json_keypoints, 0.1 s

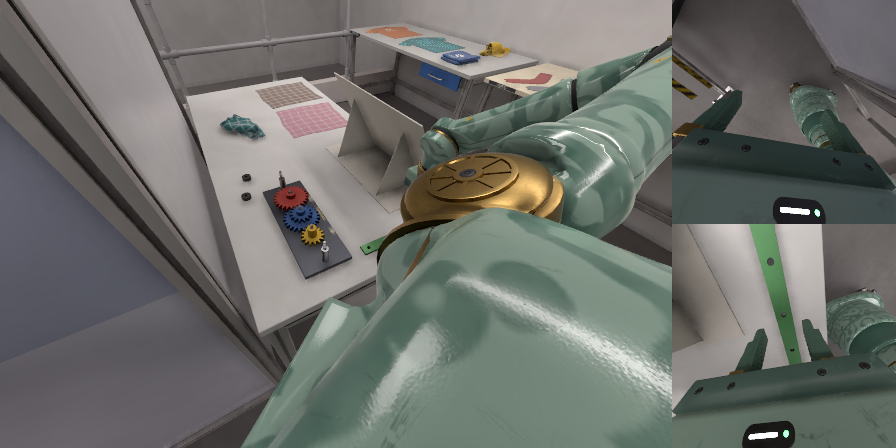R 121 -574 915, 0 -1 -100, -82 57 0, 50. L 409 389 1099, 0 -1 -100, 0 -100 1, 110. Base. Head -62 48. Camera 99 -69 1383, 31 -59 -74, -88 -47 0
{"right": {"points": [120.9, -573.1, 1035.3, 149.5, -593.8, 915.4, 92.3, -554.1, 915.1]}, "left": {"points": [409.1, 389.7, 1218.6, 409.5, 324.1, 1098.9, 409.3, 454.1, 1098.2]}, "base": [0.0, 0.0, 0.000], "head": [-1.083, 0.838]}

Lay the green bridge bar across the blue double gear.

{"right": {"points": [118.5, -577.2, 1031.7, 147.2, -598.0, 911.8, 90.0, -558.3, 911.5]}, "left": {"points": [409.1, 389.5, 1218.6, 409.5, 323.9, 1099.0, 409.4, 453.9, 1098.3]}}
